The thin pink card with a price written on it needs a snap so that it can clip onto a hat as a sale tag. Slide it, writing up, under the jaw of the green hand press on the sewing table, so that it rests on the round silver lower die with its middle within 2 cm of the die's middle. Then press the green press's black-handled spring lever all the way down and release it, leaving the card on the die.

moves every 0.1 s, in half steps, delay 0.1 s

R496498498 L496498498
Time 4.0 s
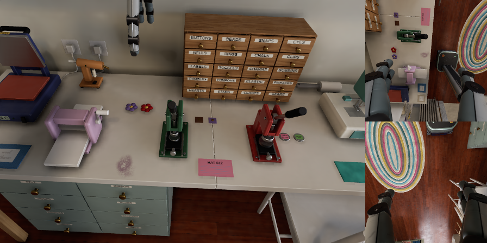C545 R538599193500600500503500600126t500425646i512574647m488574647e462567195 L480559372500600500497500400126t500575645i512426647m488426647e402501390

R496504498 L496504498
R498518497e503514500 L496518498e502514499
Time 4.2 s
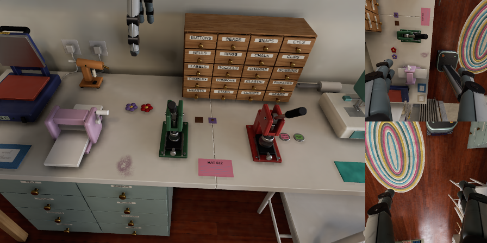C545 R537599193500600500503500600126t500425646i512574647m488574647e462567195 L480559372500600500497500400126t500575645i512426647m488426647e402501390

R499534498e503532500 L495534496e502532499
R499544498e503542500 L496542498e502540496
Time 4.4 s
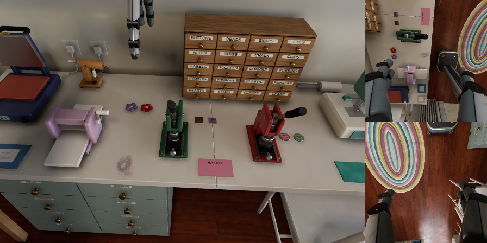C545 R537602193500600500503500600126t500425646i512574647m488574647e462569195 L480562372500600500497500400126t500575645i512426647m488426647e402502391

R497540500e503542500 L496538498e502534496
R496526498e503528500 L496524498e502522496
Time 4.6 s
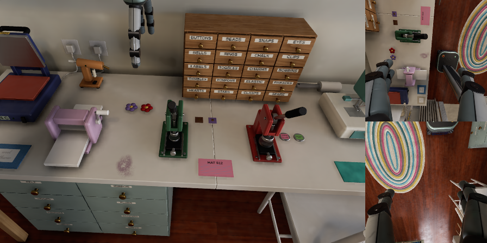C545 R538606193500600500503500600126t500425646i512574647m488574647e462573195 L480566372500600500497500400126t500575645i512426647m488426647e402507391

R496510498
hold
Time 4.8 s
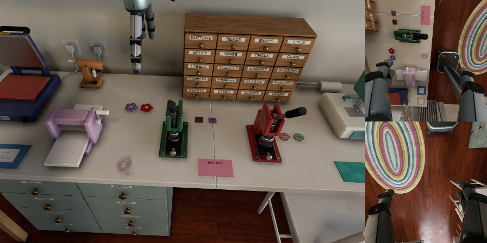C545 R538609193500600500503500600126t500425646i512574647m488574647e462577195 L480569372500600500497500400126t500575645i512426647m488426647e402510390

hold
hold
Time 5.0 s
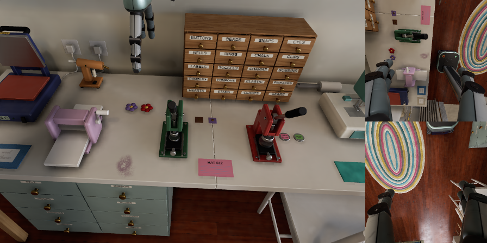C545 R538609193500600500503500600126t500425646i512574647m488574647e462577195 L480569372500600500497500400126t500575645i512426647m488426647e402510390

hold
L520506493491496492500
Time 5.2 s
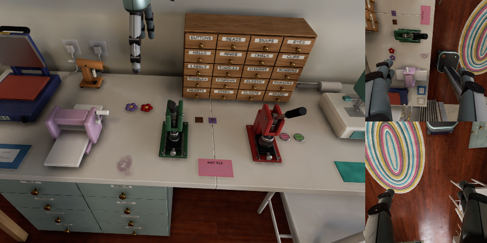C545 R537609193500600500503500600126t500425646i512574647m488574647e462577195 L480569372500600500497500400126t500575645i512426647m488426647e402510390

L545512486480490483500
L568516481470484473500
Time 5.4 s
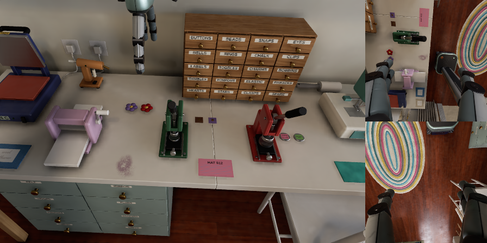C545 R538609193500600500503500600126t500425646i512574647m488574647e462577195 L482570371502600498498498400126t500575645i512426647m488426647e402510390

L583518477462482466500
L589520475458482461500
